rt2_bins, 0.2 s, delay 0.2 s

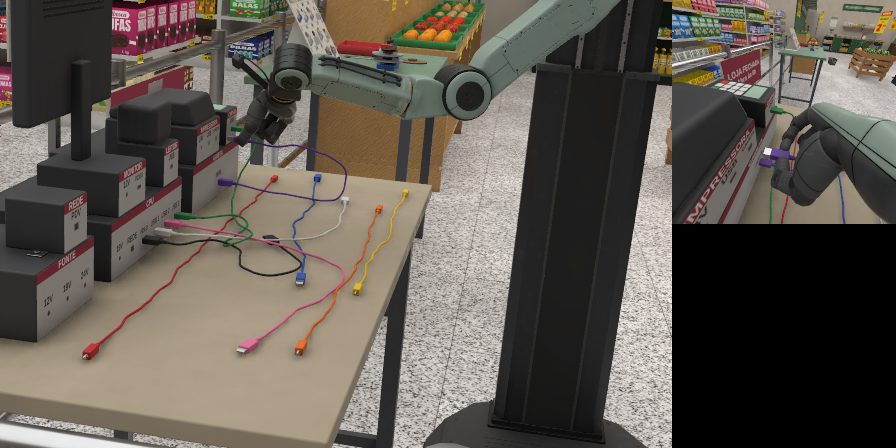R 217 -706 125, -4 -50 -87, -100 7 1, 2, tips 24 40 128, 28 68 131, 8 55 75, -14 52 67. Base. Camera 2211 -177 574, -95 -15 -28, -18 98 7

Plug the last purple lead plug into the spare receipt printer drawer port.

0 128 128 128 128 128 128 255 128 128 128 128 129 129 128 128 129 128 127 129 128 128 128
